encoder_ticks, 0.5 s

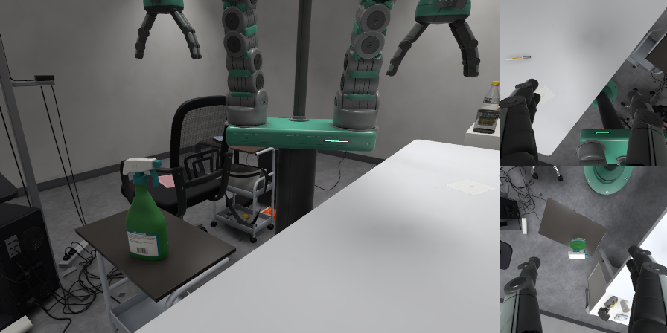R joints 20 5 -5 18 9 31 -104, 537 -330 1122, 0 0 -100, 6 100 0, 126, tips 0 -75 146, 12 74 147, -12 74 147. L joints 3 7 2 18 -3 29 83, 575 259 1087, 0 0 -100, -6 -100 0, 126, tips 0 75 145, 12 -74 147, -12 -74 147. Camera 1280 -12 1097, -94 -14 -32, -15 99 0
2278,2106,1995,2253,2150,2398,863,126,0,-75,146,12,74,147,-12,74,147,2078,2122,2067,2256,2012,2379,2994,126,0,75,145,12,-74,147,-12,-74,147

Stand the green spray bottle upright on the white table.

2288,2110,1989,2252,2161,2396,916,108,0,-63,146,12,61,147,-12,61,147,2108,2120,2073,2258,2001,2378,2999,126,0,75,145,12,-74,147,-12,-74,147
